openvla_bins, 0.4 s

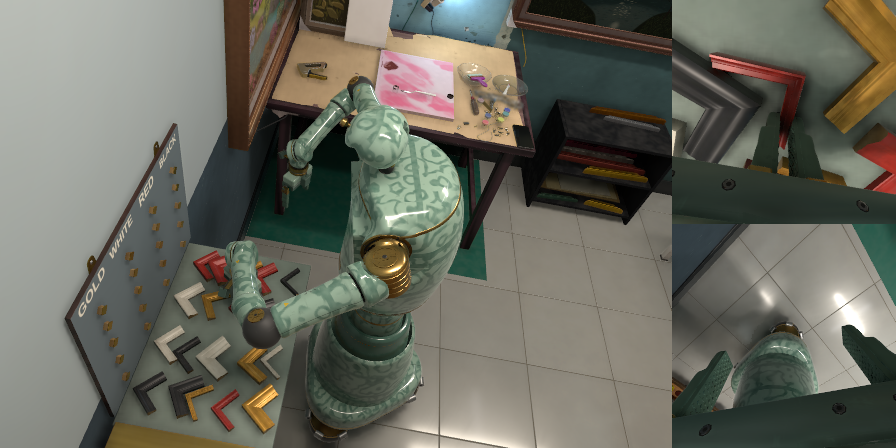R -145 -104 1953, -12 66 74, 56 -57 61, 110. L -276 221 1614, -11 65 75, -73 -57 39, 10. Base. Camera 1389, 12 -66 -74

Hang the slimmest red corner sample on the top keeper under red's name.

128 128 128 128 128 128 255 128 113 111 128 119 138 0 128 128 128
